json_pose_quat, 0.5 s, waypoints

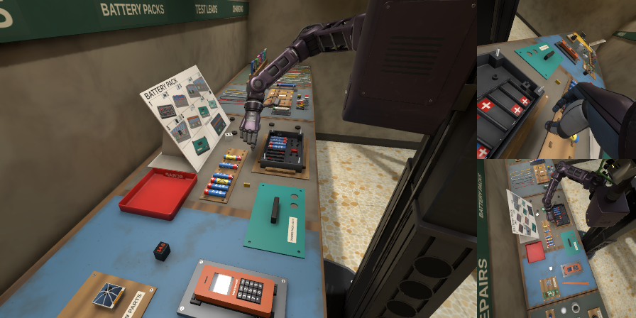R 388 -110 863, -1 0 -100, -24 97 0, 10, tips 13 24 104, 13 55 105, 5 36 62, -8 33 55, -18 34 48. Base. Camera 98 540 1266, 40 -74 -54, -88 -47 -1
{"arm": {"position": [0.388, -0.110, 0.863], "rotation": [0.004, 0.120, -0.993, 0.001], "gripper": 0.010, "thumb": [0.013, 0.024, 0.104], "index": [0.013, 0.055, 0.105], "middle": [0.005, 0.036, 0.062], "ring": [-0.008, 0.033, 0.055], "little": [-0.018, 0.034, 0.048]}, "base": [0.000, 0.000, 0.000]}

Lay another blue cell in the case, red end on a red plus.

{"arm": {"position": [0.437, -0.022, 0.849], "rotation": [-0.001, 0.124, -0.992, 0.000], "thumb": [0.013, 0.023, 0.104], "little": [-0.018, 0.034, 0.049]}}
